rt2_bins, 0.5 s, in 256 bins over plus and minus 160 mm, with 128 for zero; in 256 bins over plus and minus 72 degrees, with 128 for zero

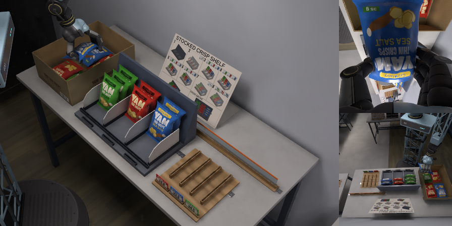R 432 336 265, 32 0 -95, 78 56 27, 79, tips 0 -53 176, 30 48 178, 0 50 178, -30 48 178. Base. Camera 553 -1256 1472, 11 69 -72, 99 -16 0

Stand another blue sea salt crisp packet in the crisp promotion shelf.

0 183 70 139 128 120 164 125 128 128 128 128 128 128 128 128 128 128 128 128 128 128 128
